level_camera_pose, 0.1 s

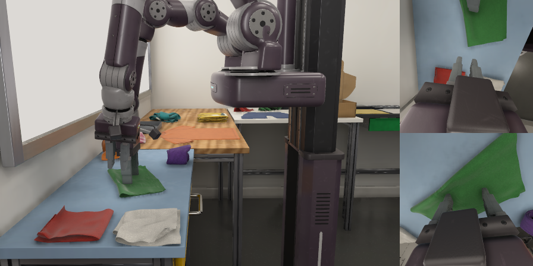R -215 322 982, 1 100 0, 5 0 100, 70. L -205 229 800, -12 95 28, 99 13 0, 22. Base. Camera 1136, 0 19 98, 100 1 0
R446580496501600500505500600070 L449557450488595528599513500022 B500500500

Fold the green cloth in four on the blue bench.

R446580496501600501491499600070
